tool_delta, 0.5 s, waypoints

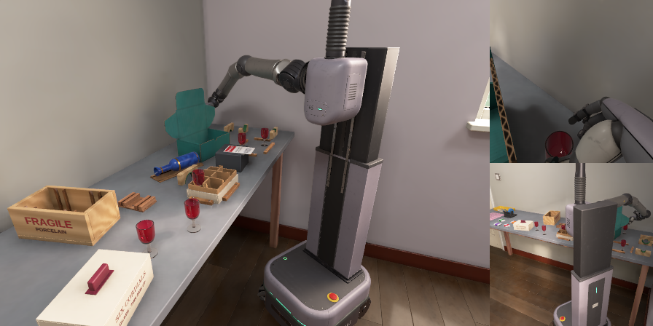R -223 361 1416, 0 75 -66, -100 0 0, 35, tips 12 6 104, 12 72 105, 5 36 62, -8 34 55. Base. Camera 468, 0 39 92, 100 0 0

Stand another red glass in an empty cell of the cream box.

R497502513500500499501t500500500i500501500m500500500r500500500 B500500500
